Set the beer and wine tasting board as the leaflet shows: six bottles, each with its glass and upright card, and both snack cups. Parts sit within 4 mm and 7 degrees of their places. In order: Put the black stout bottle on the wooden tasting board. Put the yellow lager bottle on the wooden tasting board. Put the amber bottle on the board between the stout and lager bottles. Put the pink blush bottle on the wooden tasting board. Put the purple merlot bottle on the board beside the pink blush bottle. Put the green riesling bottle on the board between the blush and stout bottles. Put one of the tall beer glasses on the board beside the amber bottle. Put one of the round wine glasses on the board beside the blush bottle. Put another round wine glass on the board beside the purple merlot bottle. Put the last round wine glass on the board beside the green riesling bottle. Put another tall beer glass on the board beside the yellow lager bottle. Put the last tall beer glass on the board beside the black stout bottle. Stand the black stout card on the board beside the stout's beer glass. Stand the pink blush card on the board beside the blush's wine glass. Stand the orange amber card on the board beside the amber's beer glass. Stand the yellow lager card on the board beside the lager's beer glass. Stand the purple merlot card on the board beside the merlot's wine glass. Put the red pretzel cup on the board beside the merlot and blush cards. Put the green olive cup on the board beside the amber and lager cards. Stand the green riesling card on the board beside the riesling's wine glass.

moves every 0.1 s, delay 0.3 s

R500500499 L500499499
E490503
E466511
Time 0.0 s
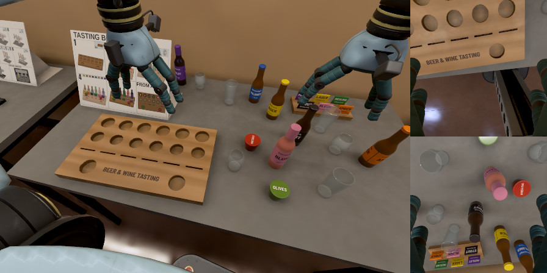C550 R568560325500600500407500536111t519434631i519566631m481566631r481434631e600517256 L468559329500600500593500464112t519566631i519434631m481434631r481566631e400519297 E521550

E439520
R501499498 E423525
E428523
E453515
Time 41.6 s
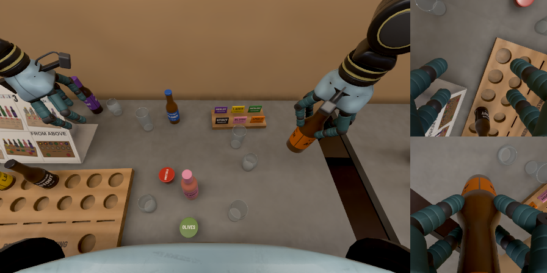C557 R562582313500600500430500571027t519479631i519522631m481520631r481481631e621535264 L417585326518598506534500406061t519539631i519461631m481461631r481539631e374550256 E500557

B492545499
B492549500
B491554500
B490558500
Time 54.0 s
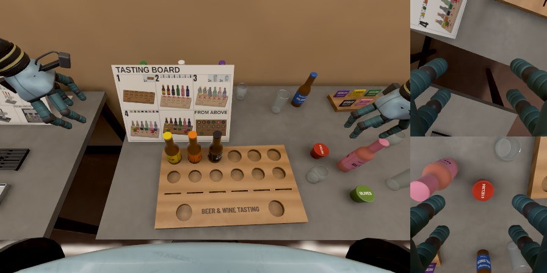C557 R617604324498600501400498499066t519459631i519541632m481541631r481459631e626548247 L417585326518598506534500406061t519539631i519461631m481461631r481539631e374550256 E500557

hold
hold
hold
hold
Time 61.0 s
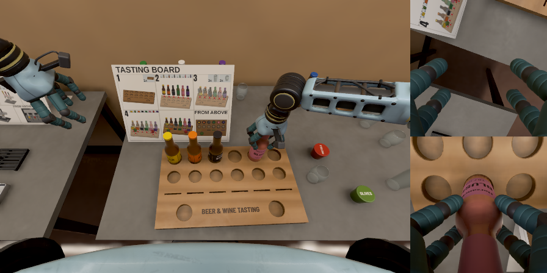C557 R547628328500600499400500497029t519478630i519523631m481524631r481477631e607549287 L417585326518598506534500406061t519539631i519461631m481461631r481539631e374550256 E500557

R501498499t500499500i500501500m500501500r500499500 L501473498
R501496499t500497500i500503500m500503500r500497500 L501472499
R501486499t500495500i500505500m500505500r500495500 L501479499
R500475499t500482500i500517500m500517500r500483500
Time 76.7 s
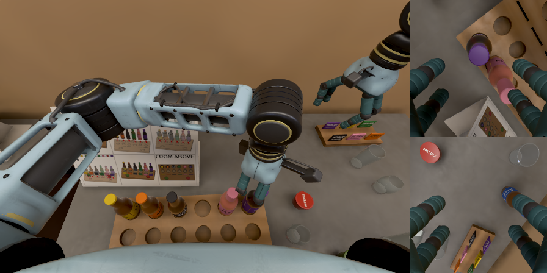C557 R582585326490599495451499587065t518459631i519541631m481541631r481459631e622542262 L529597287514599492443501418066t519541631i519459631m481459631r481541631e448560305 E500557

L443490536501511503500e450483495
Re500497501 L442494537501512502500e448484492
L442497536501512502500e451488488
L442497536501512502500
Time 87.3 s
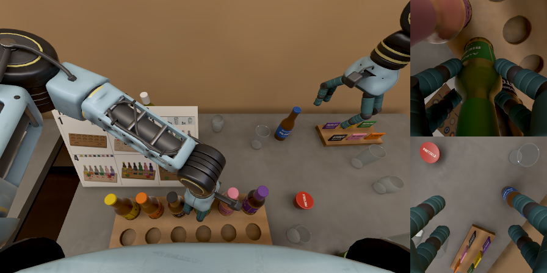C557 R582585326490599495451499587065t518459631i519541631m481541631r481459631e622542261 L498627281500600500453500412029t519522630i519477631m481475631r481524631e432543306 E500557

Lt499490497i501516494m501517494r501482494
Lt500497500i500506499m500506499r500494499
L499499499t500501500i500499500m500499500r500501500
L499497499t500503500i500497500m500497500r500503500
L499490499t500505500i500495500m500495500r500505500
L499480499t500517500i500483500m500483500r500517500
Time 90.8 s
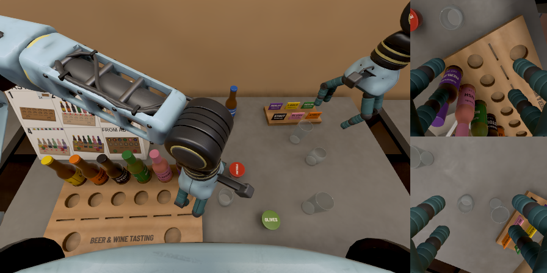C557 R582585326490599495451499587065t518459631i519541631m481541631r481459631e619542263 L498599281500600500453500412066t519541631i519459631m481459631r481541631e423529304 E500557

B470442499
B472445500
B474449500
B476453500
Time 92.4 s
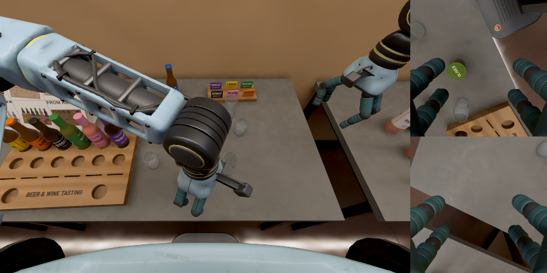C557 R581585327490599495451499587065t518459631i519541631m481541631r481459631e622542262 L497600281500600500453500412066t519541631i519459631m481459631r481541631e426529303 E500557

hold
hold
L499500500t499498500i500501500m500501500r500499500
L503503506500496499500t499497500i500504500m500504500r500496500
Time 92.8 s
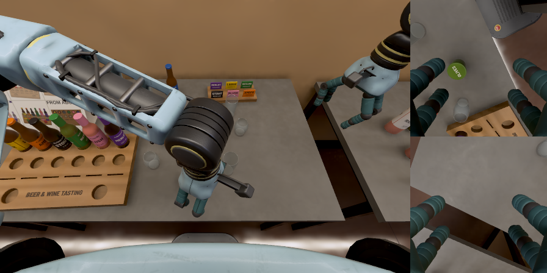C557 R582585326490599495451499587065t518459631i519541631m481541631r481459631e622542261 L498599281500600500453500412066t519541631i519459631m481459631r481541631e426529303 E500557

L509507514499492498500t500492500i500512499m500511499r500489499
L515511524499487497500t500497500i500504500m500504500r500496500
L520514532499483496500t500501500i500499500m500499500r500501500
L522517537499480495500
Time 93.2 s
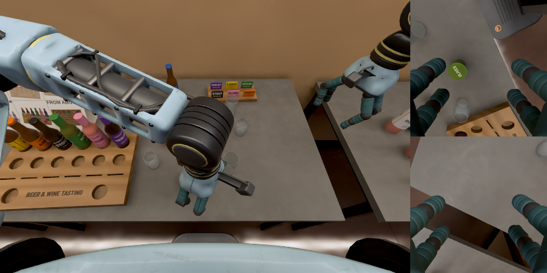C557 R582585326490599495451499587065t518459631i519541631m481541631r481459631e622542262 L499600282500600500455500411063t518539631i519461631m481460631r481539631e426529303 E500557

L524518538499479495500i500496500
L524519539500478495500
L524520539501478495500
L524522538501478494500e515515504
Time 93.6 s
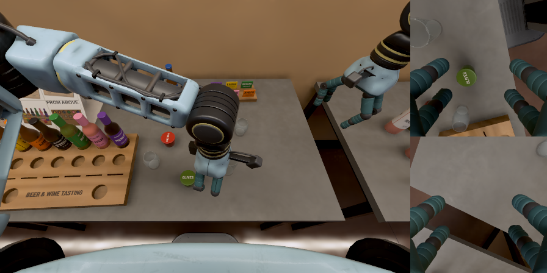C557 R582585326490599495451499587065t518459631i519541631m481541631r481459631e622542261 L505605293504600498473499404060t518539631i519463631m481462631r481538631e428533304 E500557

L523525536501478494500e515514503
L520530532501478494500
L517533528502479494500
L511533519502483495500
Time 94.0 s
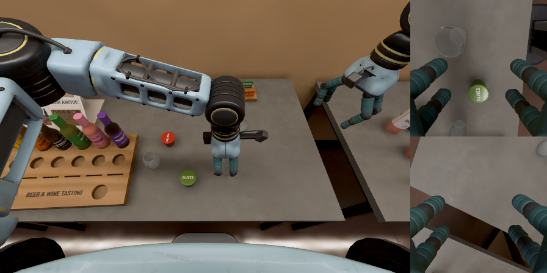C557 R582585326490599495451499587065t518459631i519541631m481541631r481459631e622542261 L513611305509600499495499400062t518539631i519461631m481461631r481538631e433539306 E500557

L506529510502487496500
L502519503
hold
hold
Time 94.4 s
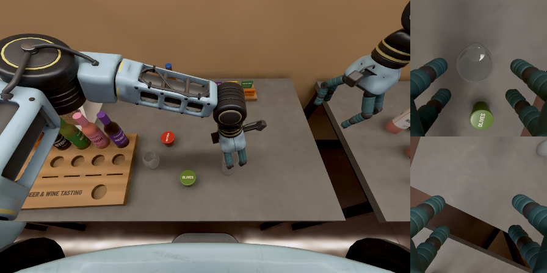C557 R582584326490599495451499587065t518459631i519541631m481541631r481459631e622542261 L520623315515599502521499402062t518539631i519461631m481461631r481538631e438544307 E500557

L499500499
hold
hold
hold
hold
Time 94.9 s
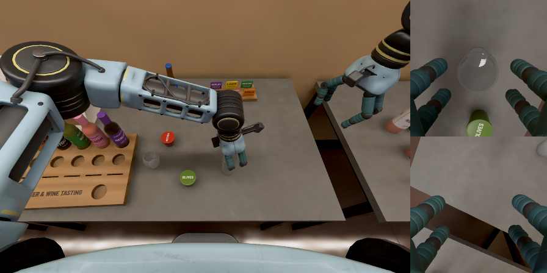C557 R582584326490599495451499587065t518459631i519541631m481541631r481459631e622542261 L520626316516599504526500403062t518539631i519461631m481461631r481538631e439547307 E500557

hold
L499499500
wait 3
L499506499t500495500i500505500m500505500r500495500
L499512498500499500500
L499518498t500495500i500505500r500495500
L499521498t500495500i500505500m500505500r500495500
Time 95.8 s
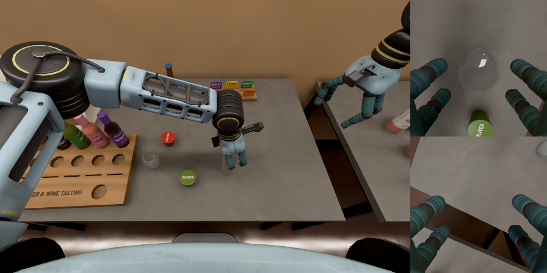C557 R582584326490599495451499587065t518459631i519541631m481541631r481459631e622542261 L520626316516599504526500403062t518539631i519461631m481461631r481538631e439547307 E500557

L498520499t500495500i500505500m500505500r500495500
L499516499501500500500t500495500i500505500m500505500r500495500
L499510499t500495500i500505500m500505500r500495500
Lt500495500i500505500m500505500r500495500
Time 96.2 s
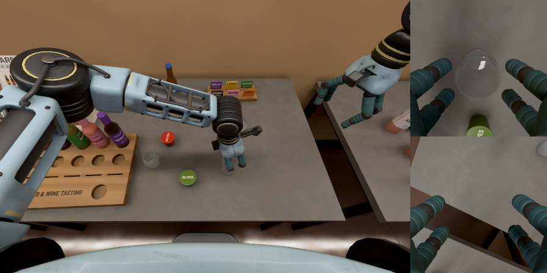C557 R582584326490599495451499587065t518459631i519541631m481541631r481459631e622542261 L520630316516599504526500404052t518534631i519466631m481465631r481534631e440550307 E500557

Lt500495500i500505500m500506500r500495500
Lt500495500i500505500m500506500r500495500
Lt500501500i500502500m500506500r500495500
Lt500498499i500503499m500504499r500496499
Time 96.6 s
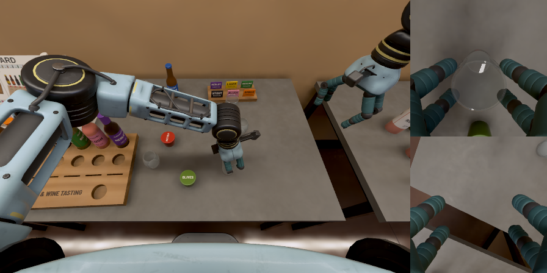C557 R582584326490599495451499587065t518459631i519541631m481541631r481459631e622542261 L520636316516599505526500404040t518528631i519472631m481471631r481528631e441552307 E500557

Lt500494498i500509497m500510497r500491497
Lt500492498i500511497m500511496r500489496
L498493499500498500500m500511497r500489497
L497480498500495500500e497485501
L489465498500491500500
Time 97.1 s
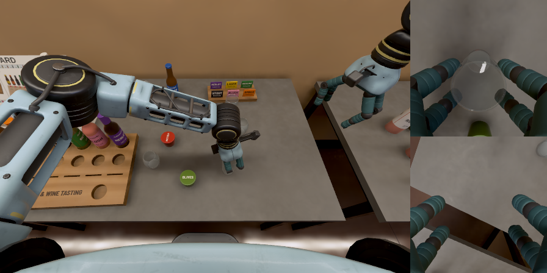C557 R582584326490599495451499587065t518459631i519541631m481541631r481459631e622542261 L520636316516599505526500404035t519525631i519475631m481475631r481525631e440552307 E500557

L478453496500486500500
L464452495500483500500t500492499i500511498m500512497r500488497
L451457493500482500500t500491498i500513497m500514496r500487496
L441468492499482500500i500514497m500515496r500485496e445477486
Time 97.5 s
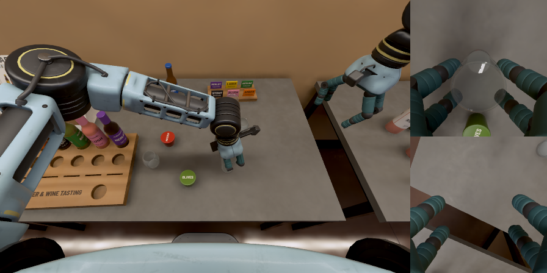C557 R582584326490599495451499587065t518459631i519541631m481541631r481459631e622541261 L518628316516599506533500406034t519525630i519475631m481475631r481525631e439548307 E500557

L435478491499481501500i500514496
L431486491499481501500
L430492491499481501500
L430495493500481501500e440497464
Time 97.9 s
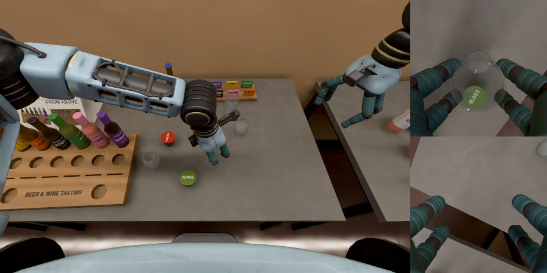C557 R582584326490599495451499587065t518459631i519541631m481541631r481459631e622542261 L502615314515598509552500414033t519525631i519475631m481475631r481524631e423539304 E500557

L429497495499480501500e442501458
L429497499499480501500e446503453
L429498502499481501500e451507449
L430498504500481501500
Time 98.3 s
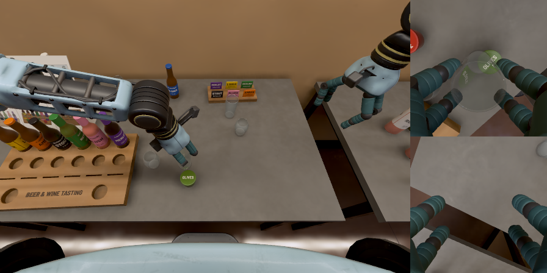C557 R582585326490599495451499587065t518459631i519541631m481541631r481459631e622542261 L479613312513598513569500428033t519525631i519475631m481475631r481524631e402537294 E500557

L430498504500481501500
L429498502500481501500
L429498500499482501500
L429498497499482501500
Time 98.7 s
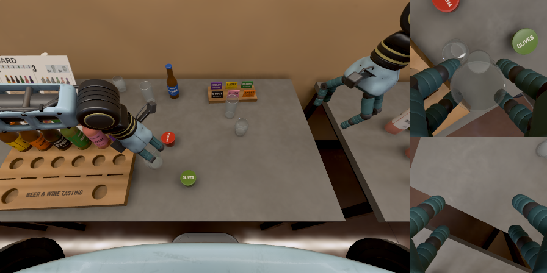C557 R582585326490599495451499587065t518459631i519541631m481541631r481459631e623542261 L459612313510598514582500443033t519525631i519475631m481475631r481524631e384539277 E500557

L429498494499482502500
L429497492500481502500
L430497492500481502500
L430498494500480501500e501519455
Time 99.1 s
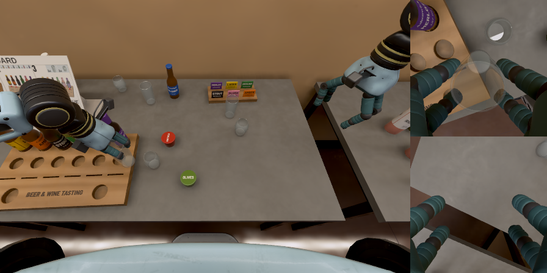C557 R582585326490599495451499587065t518459631i519541631m481541631r481459631e623542261 L435612314507598516592499462033t519525631i519475631m481475631r481524631e374546256 E500557

L429498498500480501500e503516466
L429498502499480501500e503514477
L429498505499481501500e502508485
L430497507500481501500
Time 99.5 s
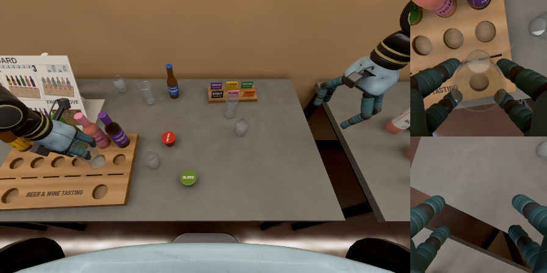C557 R582585327490599495451499587065t518459631i519541631m481541631r481459631e623542262 L409611312503599517599500486033t519525631i519475631m481475631r481524631e372553237 E500557

L430497508500481501500
L430498508500481501500
L430499509500481501500
L431503510500481502500
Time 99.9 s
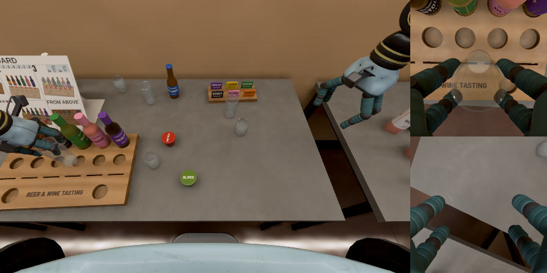C557 R582585327490599495451499587065t518459631i519541631m481541631r481459631e623542262 L385610314499599516600499508033t519525631i519475631m481475631r481524631e373556230 E500557

L432509510500480502500
L437519509500481502500
L444531508501481502500
L458538505501483502500
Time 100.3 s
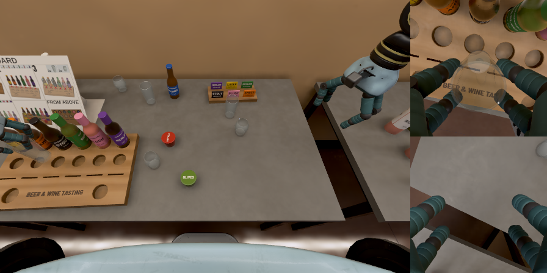C557 R582585327490599495451499587065t518459631i519541631m481541631r481459631e623542262 L365610317497599515596499527033t519525631i519475631m481475631r481524631e372554232 E500557

L474538503501487502500
L487529500500492502500
L495516499
L499506498501498501500
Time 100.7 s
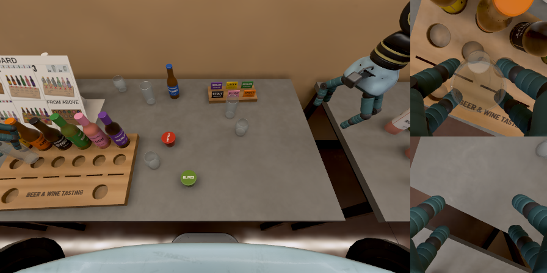C557 R582585326490599495451499587065t518459631i519541631m481541631r481459631e623542262 L345621321493599514587500549033t519525631i519475631m481475631r481524631e372551241 E500557

hold
hold
hold
hold
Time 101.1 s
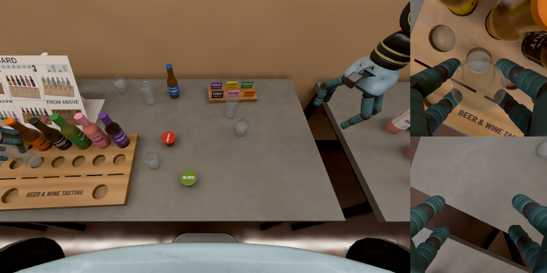C557 R582585326490599495451499587065t518459631i519541631m481541631r481459631e623542261 L342627321491599514585500553033t519525631i519475631m481475631r481524631e372551244 E500557

hold
L502499500
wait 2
L502498499
hold
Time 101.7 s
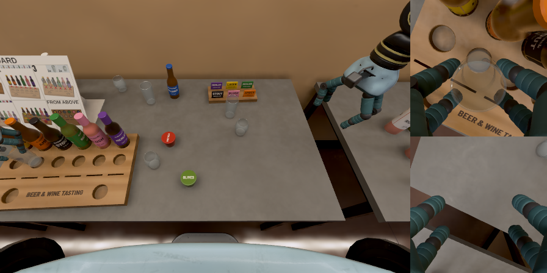C557 R582585326490599495451499587065t518459631i519541631m481541631r481459631e623542262 L342627321491599514584500554033t519525631i519475631m481475631r481524631e372551244 E500557

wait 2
L500500498
L500503498
L500508498
L501512499
L501512499
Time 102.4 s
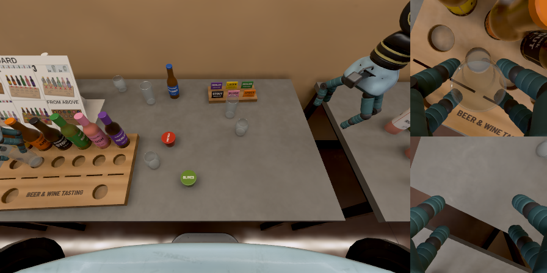C557 R582585326490599495451499587065t518459631i519541631m481541631r481459631e623542262 L343627321491599514584500554033t519525631i519475631m481475631r481524631e372551244 E500557

L501511498
hold
L501502499
hold
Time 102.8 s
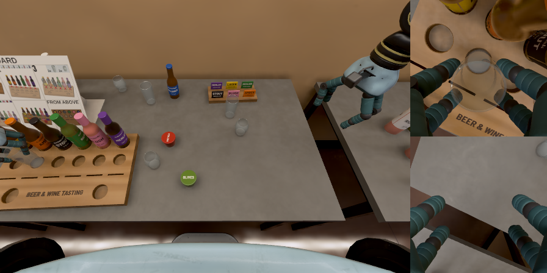C557 R582585326490599495451499587065t518459631i519541631m481541631r481459631e623542262 L343631321491599514584500554033t519525631i519475631m481475631r481524631e372551245 E500557

hold
Lt500493498i501511497m501511497r501489497
Lt500498499i500504499m500504499r500496499
L501498499t500501500i500499500m500499500r500501500
L501495499t500503500i500497500m500497500r500503500
L501485499500501500500t500505500i500495500m500495500r500505500
L503474498500502500500t500516500i500484500m500483500r500517500
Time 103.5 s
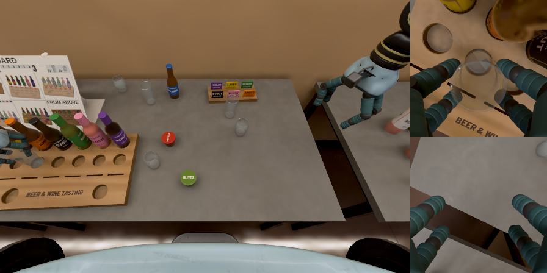C557 R582585326490599495451499587065t518459631i519541631m481541631r481459631e623542262 L343633321491599514584500554035t519525630i519474631m481475631r481525631e372551246 E500557

L516470495501509501500m500485500
L531472491502516501500t500510500i500490500m500489500r500511500
L544481489503521501500m500496500r500504500
L552489487503523501500
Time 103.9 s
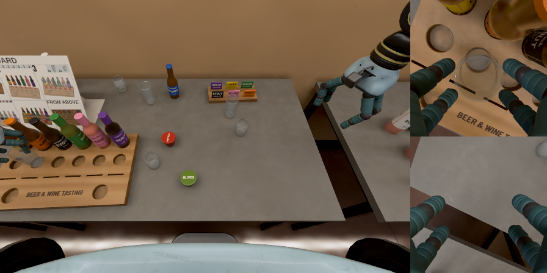C557 R582585326490599495451499587065t518459631i519541631m481541631r481459631e623542262 L343628321491599514585500552053t519535631i519466631m481466631r481534631e372551244 E500557

L556497486503524501500
L557502486503524500500
L557504487503524500500
L557506487503524499500
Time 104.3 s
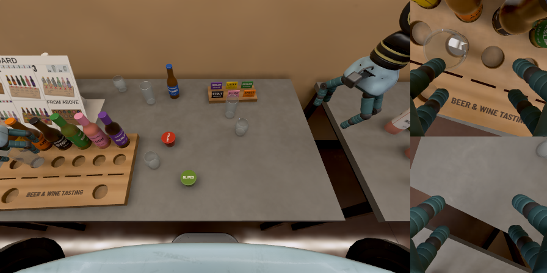C557 R582585326490599495451499587065t518459631i519541631m481541631r481459631e623542262 L355622318492598519594501534066t519541631i519459631m481459631r481541631e372553234 E500557

L557506489503524499500e503505488
L558507491503524498500
L558507494504524498500
L558507496504525498500
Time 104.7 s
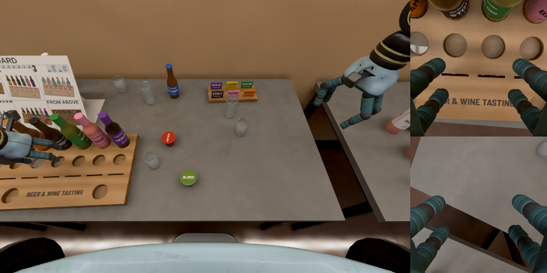C557 R582585327490599495451499587065t518459631i519541631m481541631r481459631e623542262 L376623314498597525600501504066t519541631i519459631m481458631r481541631e373554226 E500557

L558507499504525498500
L558506501503525498500
L558506503503524497500
L557506505503524497500
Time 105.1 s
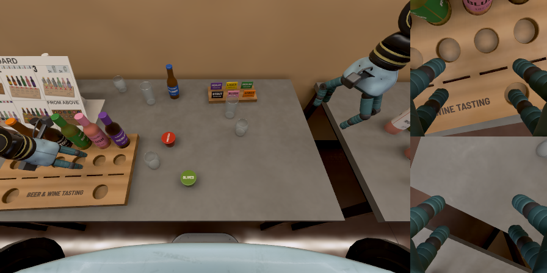C557 R582585327490599495451499587065t518459631i519541631m481541631r481459631e623542262 L396626312506596528597501476066t519541631i519459631m481458631r481541631e373555224 E500557

L557507508503524497500
L557507510503524497500
L557507511503524497500
L556507511503524496500
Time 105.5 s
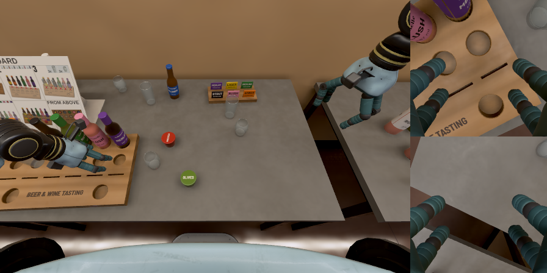C557 R582585327490599495451499587065t518459631i519541631m481541631r481459631e623542262 L415628314516595528587500450066t519541631i519459631m481458631r481541631e372553232 E500557

L556507512503524496500
L554508511502524496500
L545510510502520497500e514497548
L535511507502516497500e513496538
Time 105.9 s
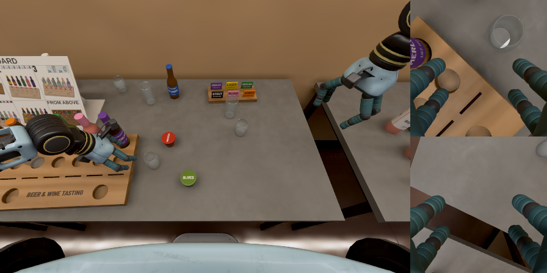C557 R582585327490599495451499587065t518459631i519541631m481541631r481459631e623542262 L434630318526593525570500428066t519541631i519459631m481458631r481541631e372551248 E500557

L520508504e509497523
Le505499511
hold
hold
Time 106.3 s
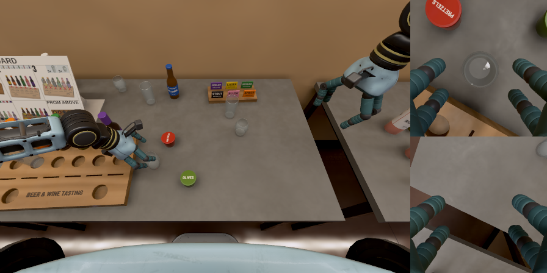C557 R582585326490599495451499587065t518459631i519541631m481541631r481459631e623542261 L448633321534592520552500415066t519541631i519459631m481458631r481541631e377550264 E500557

hold
L500500499
hold
hold
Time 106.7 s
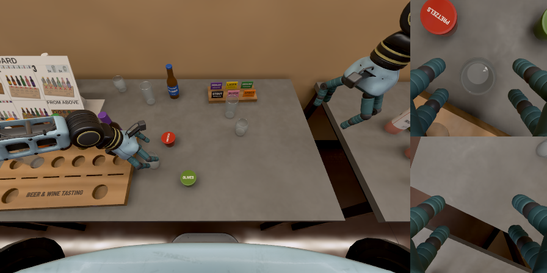C557 R582585326490599495451499587065t518459631i519541631m481541631r481459631e623542262 L450634322535591520550500414066t519541631i519459631m481458631r481541631e378550267 E500557

L499500498
hold
hold
L500500499
hold
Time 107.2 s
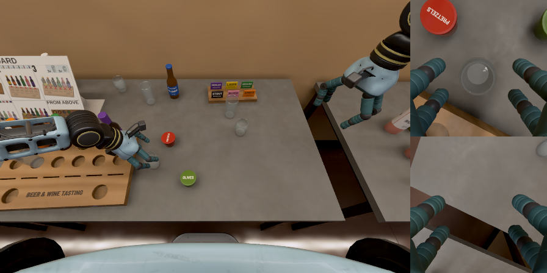C557 R582585326490599495451499587065t518459631i519541631m481541631r481459631e623542262 L450634322535591520550500414066t519541631i519459631m481458631r481541631e378550266 E500557

hold
L500507500t500494501i500505500m500504500r500495500
L500515500
L500523500t500495500i500505500m500504500
L500527499t500495500i500505500m500505500r500495500e505514508
L499525499t500495500i500505500m500505500r500495500
